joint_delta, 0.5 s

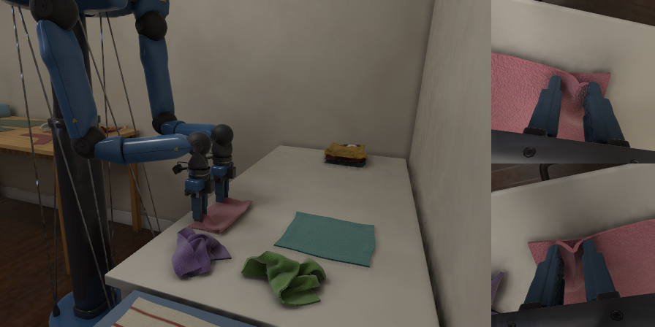R joints -21 3 94 0 -97 22, 431 -80 830, 0 0 -100, 1 100 0, 24. L joints -21 4 93 0 -96 21, 436 78 829, 0 0 -100, 1 100 0, 27. Torso joints 748. Base. Camera 905 -971 1287, -33 90 -28, 94 35 2

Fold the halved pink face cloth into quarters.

R524486587496441475519 L488511552500437512507 B500500500
